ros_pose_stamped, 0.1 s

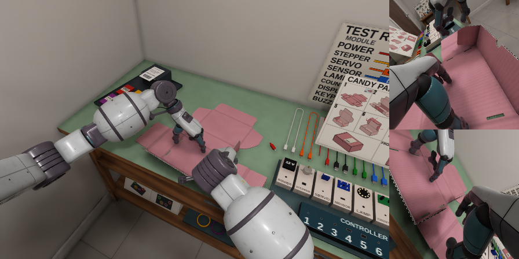R 642 -98 883, 16 -31 -94, 95 31 6, 36, tips 21 19 142, 22 98 145, 9 54 93. L 744 114 821, 1 0 -100, -5 100 0, 69, tips 22 3 153, 19 -118 154, 9 -54 91. Base. Camera 204 -183 1558, 62 31 -72, 46 -89 1
right_pose: {position: {x: 0.6418, y: -0.0982, z: 0.8832}, orientation: {x: 0.582, y: 0.793, z: -0.078, w: 0.159}}
right_gripper: {position: 0.0363}
right_thumb: {thumb_x: 0.0207, thumb_y: 0.0195, thumb_z: 0.1420}
right_index: {index_x: 0.0223, index_y: 0.0982, index_z: 0.1448}
right_middle: {middle_x: 0.0086, middle_y: 0.0541, middle_z: 0.0930}
left_pose: {position: {x: 0.7437, y: 0.1140, z: 0.8206}, orientation: {x: -0.025, y: 1.000, z: -0.001, w: 0.004}}
left_gripper: {position: 0.0688}
left_thumb: {thumb_x: 0.0223, thumb_y: 0.0030, thumb_z: 0.1526}
left_index: {index_x: 0.0192, index_y: -0.1182, index_z: 0.1540}
left_middle: {middle_x: 0.0086, middle_y: -0.0542, middle_z: 0.0907}
base: {forward: 0.0000, left: 0.0000, turn_left: 0.000}

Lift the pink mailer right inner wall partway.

right_pose: {position: {x: 0.6410, y: -0.0910, z: 0.8857}, orientation: {x: 0.565, y: 0.797, z: -0.085, w: 0.196}}
right_gripper: {position: 0.0356}
right_thumb: {thumb_x: 0.0218, thumb_y: 0.0193, thumb_z: 0.1427}
right_middle: {middle_x: 0.0081, middle_y: 0.0541, middle_z: 0.0930}
left_pose: {position: {x: 0.7417, y: 0.1158, z: 0.7968}, orientation: {x: -0.022, y: 1.000, z: -0.002, w: -0.002}}
left_gripper: {position: 0.0662}
left_thumb: {thumb_x: 0.0218, thumb_y: 0.0012, thumb_z: 0.1530}
left_index: {index_x: 0.0212, index_y: -0.1166, index_z: 0.1547}
left_middle: {middle_x: 0.0086, middle_y: -0.0543, middle_z: 0.0908}
base: {forward: 0.0000, left: 0.0001, turn_left: 0.000}
